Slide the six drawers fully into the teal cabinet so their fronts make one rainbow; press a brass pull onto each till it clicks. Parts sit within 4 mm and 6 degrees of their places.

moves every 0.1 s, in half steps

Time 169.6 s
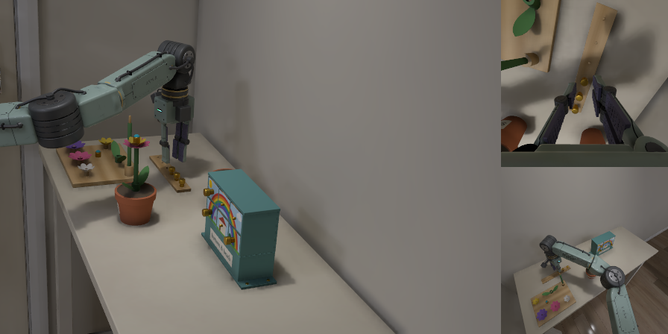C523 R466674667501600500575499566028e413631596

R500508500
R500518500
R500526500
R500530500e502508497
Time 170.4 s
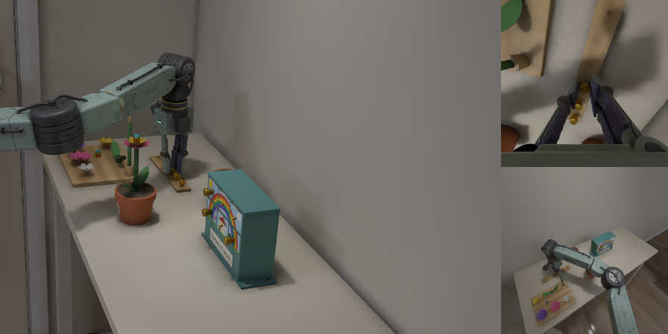C523 R466682667500600500575500566017e414634594

hold
R500500500
hold
hold
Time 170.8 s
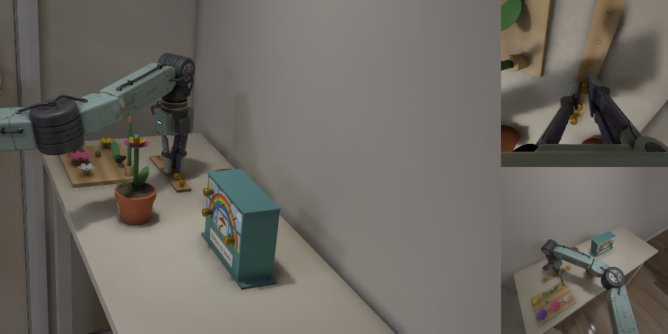C523 R466682667500600500575500566014e414634594

R500488500
R499472497
R502456489
R507444476501500498500
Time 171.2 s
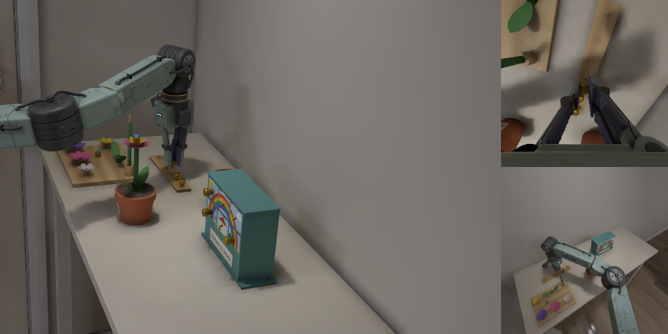C523 R466675666501600500575499566013e413632594

R516434452505502491500e486466457
R522430430507504483500e478464430
R526430420512506475500e472468409
R526432420516506468500
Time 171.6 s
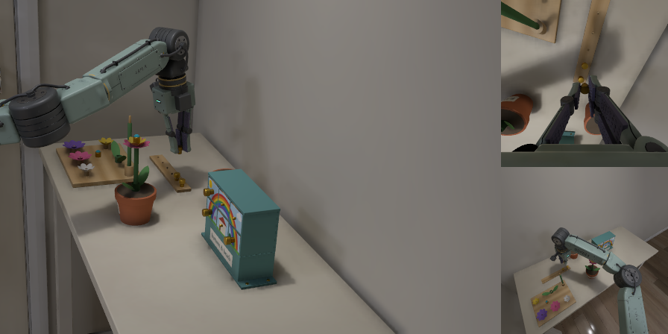C523 R471660651516599507576483563013e409625581

R527434418517508463500
R526438416518508462500
R523444416519508463500e445506396
R519446412522508462500e438514397
